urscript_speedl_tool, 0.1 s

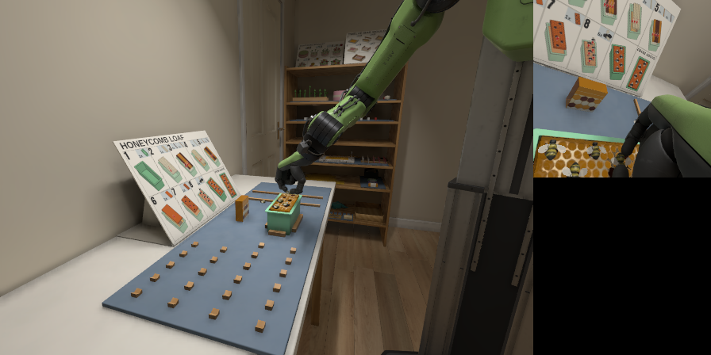R 65 230 707, 0 100 5, -66 -3 75, 5, tips 18 32 107, 18 60 108, 7 44 68, -10 41 61. Base. Camera 330, 0 25 97, 100 1 0

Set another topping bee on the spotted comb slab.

speedl(in_tool([-0.016, 0.005, 0.046, 0.04, -0.05, -0.08]), a=5)
rq_move(248)
set_thumb([0.000, 0.000, 0.000])
set_index([0.000, 0.000, 0.000])
set_middle([0.000, 0.000, 0.000])
set_ring([0.000, 0.000, 0.000])
set_base([0.000, 0.000, 0.00])
